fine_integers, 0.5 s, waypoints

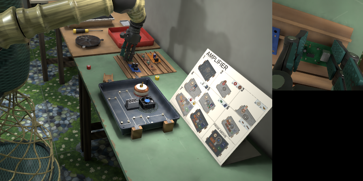R 691 209 34, -22 -4 -97, -17 99 0, 47. Base. Camera 365 -1292 822, 22 80 -55, 98 -21 8
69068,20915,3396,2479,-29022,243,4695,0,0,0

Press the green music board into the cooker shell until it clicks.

68953,19854,6644,2543,-29011,226,4124,-7,0,9
